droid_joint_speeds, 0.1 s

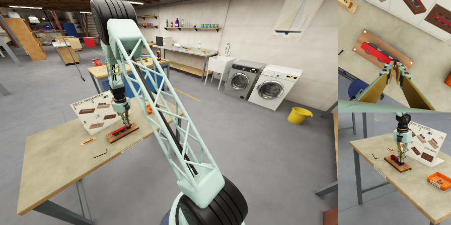R joints 5 46 98 0 35 149, 840 -66 77, 1 0 -100, 44 -90 0, 9. Torso joints 166. Base. Camera 44 152 769, 59 -53 -61, -67 -74 0

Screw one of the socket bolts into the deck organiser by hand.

[-0.01, 0.00, 0.01, -0.06, -0.01, 0.03, 0.87, 0.000, 0.000, 0.000, 0.00]
